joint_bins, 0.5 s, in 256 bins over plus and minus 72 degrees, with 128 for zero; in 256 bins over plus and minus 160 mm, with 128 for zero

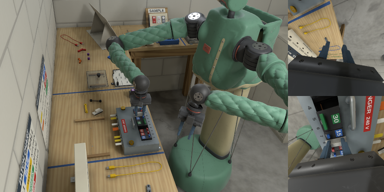R joints 72 33 -82 114 -106 94 13, 654 -17 85, 0 0 -100, 92 -39 0, 31. L joints 85 69 -82 127 -106 87 -87, 669 351 232, 30 5 -95, -57 81 -14, 39. Torso joints 729. Base. Camera 1388 973 1137, -49 -63 -60, -82 58 5

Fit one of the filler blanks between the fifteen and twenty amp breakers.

127 128 128 128 127 127 128 48 128 128 128 128 128 128 128 91 128 128 128 128
